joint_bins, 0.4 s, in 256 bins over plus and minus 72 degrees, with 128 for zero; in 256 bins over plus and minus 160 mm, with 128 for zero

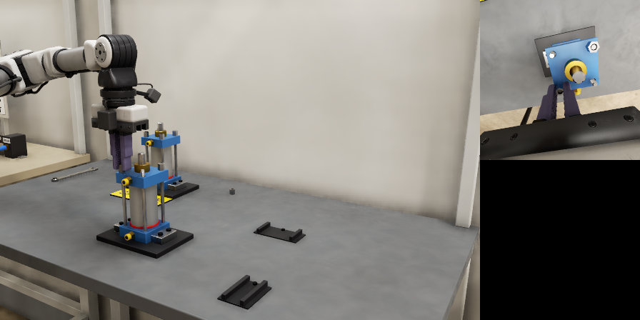R joints -36 96 74 135 74 97 77, 516 -174 171, 0 0 -100, 4 -100 0, 12. Torso joints 674. Base. Camera -179 -897 430, 82 52 -25, 53 -85 0

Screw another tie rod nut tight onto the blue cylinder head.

128 129 128 128 128 127 217 1 127 128 128 128
